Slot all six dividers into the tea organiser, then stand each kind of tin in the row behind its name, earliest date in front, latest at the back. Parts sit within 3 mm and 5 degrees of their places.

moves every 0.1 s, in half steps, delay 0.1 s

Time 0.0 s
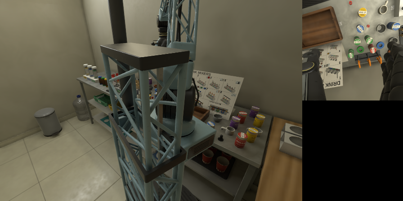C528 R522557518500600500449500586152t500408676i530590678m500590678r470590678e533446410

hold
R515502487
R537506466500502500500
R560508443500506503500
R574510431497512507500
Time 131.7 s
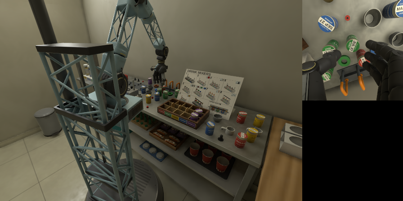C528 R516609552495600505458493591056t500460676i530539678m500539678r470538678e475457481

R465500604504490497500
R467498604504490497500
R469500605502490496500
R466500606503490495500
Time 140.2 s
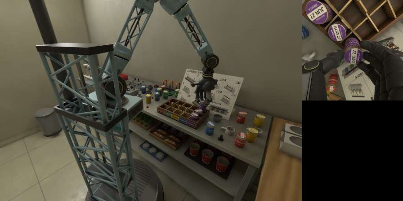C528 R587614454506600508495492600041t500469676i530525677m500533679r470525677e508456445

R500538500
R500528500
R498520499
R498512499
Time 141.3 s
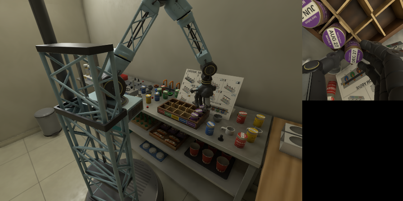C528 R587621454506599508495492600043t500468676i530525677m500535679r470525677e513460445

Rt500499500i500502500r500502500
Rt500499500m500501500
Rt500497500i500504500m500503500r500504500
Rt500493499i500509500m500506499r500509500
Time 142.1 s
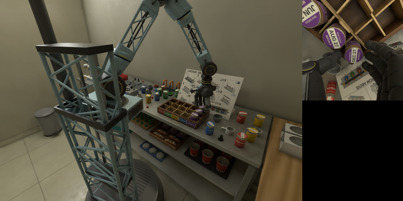C528 R587621454506599508494492600057t500459676i530538678m500540678r470538678e513460445

hold
R499500502
Rm500499500
R499500502
R499494502
R498470504r500501501e478486504
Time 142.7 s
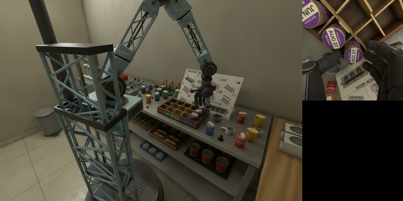C528 R587621454506599508495492600056t500459676i530538678m500539678r470538678e513459445

R491444509e455474504
R468440533500502500500
R443454554500506500500
R431472570499508502500
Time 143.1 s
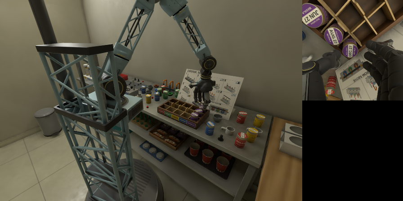C528 R582611459506599508496492600056t500459676i530538678m500539678r470539678e501453447

R423486575499510502500
R422496579501512503500
R423500580501512503500
R424500578501510503500
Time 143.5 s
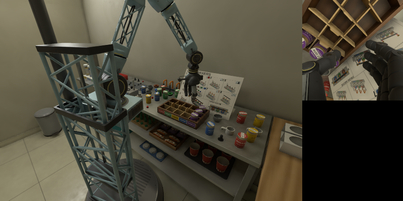C528 R566608475506600508504492600056t500459676i530538678m500539678r470539678e489449452

R422502577499510502500
R424500578499512502500e452494532
R423500580501512503500e455496531
R423500580501510503500e457498527
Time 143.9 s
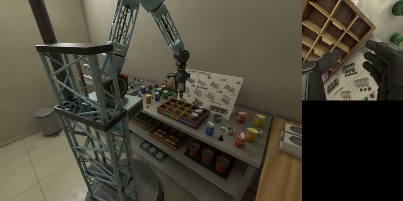C528 R550608492506600506512493599056t500459676i530538678m500539678r470539678e479448458

R423500577501510503500e458498526
R422500577501512503500
R423500577501512503500
R422500577501510503500
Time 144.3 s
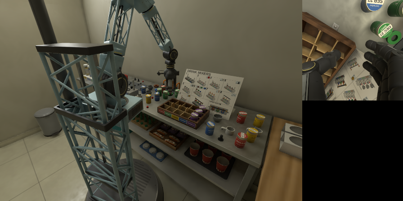C528 R533608509505600506521493597056t500459676i530538678m500539678r470539678e470448464

R424500578501510503500
R424500578501512503500
R423500580501512503500
R422500579501510503500
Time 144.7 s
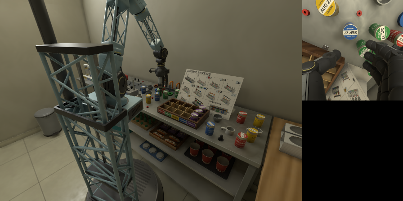C528 R517608526505600506530493595056t500459676i530538678m500539678r470539678e461449471

R423500577501510503500
R424498578501512503500e456512534
R424498578502512501500
R423502577502510501500
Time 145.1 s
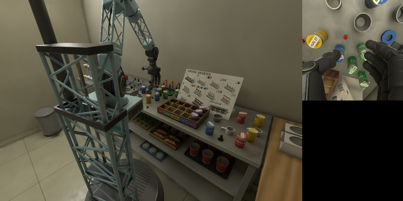C528 R500608543504600505538494592056t500459676i530538678m500539678r470539678e452452478

R425502576501510503500
R430502572501510503500
R438506565502508501500
R450510551
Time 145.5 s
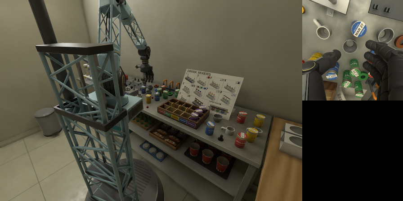C528 R484609559503600505545494589056t500459676i530538678m500539678r470539678e444456485

R466514536
R482510518
hold
hold
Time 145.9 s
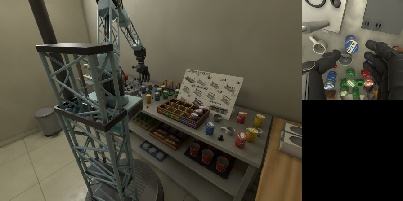C528 R478611565504600505546494589056t500459676i530538678m500539678r470539678e442458488

hold
R500522500
R501542498
R501548498499500502500
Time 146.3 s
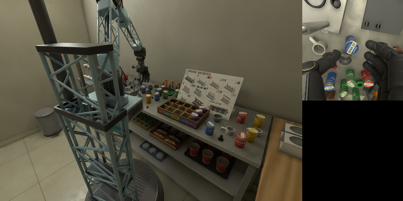C528 R478614565504600506545493589056t500459676i530538678m500539678r470539678e442460491

R500540500e502520526
R500534500
R500528500
R500514500
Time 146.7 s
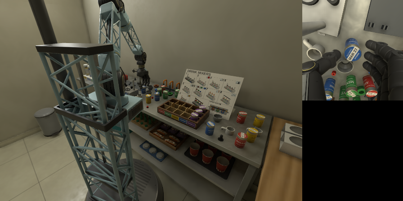C528 R478623565503600505546494589056t500459676i530538678m500539678r470539678e443464496

hold
hold
hold
Rt500502500i500498500m500498500r500498500
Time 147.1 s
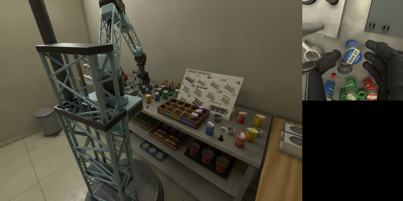C528 R478624565503600505546494589056t500459676i530538678m500539678r470539678e443464496

Rt500505500i500494500m500495500r500494500
Rt500509500i500491500m500491500r500491500
Rt500511500i500489500m500489500r500489500
Rt500507500i500495500m500495500r500494500
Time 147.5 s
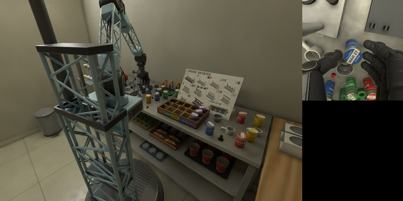C528 R478624565503600505546494589042t500466676i530530678m500532678r470531678e443464496

Rt500499500i500495500m500500499r500494500
Rt500503499i500500499m500497499r500499499
Rt500506498i500498499m500494499r500499499
R501496498t500508498m500494499r500499499
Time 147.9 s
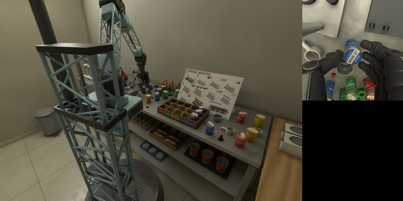C528 R478624565503600505546494589042t500467676i530526677m500532678r470526678e443464496

R501472498
R501444498i500498500m500493499
R504416493r500499500
R512402481m500492498
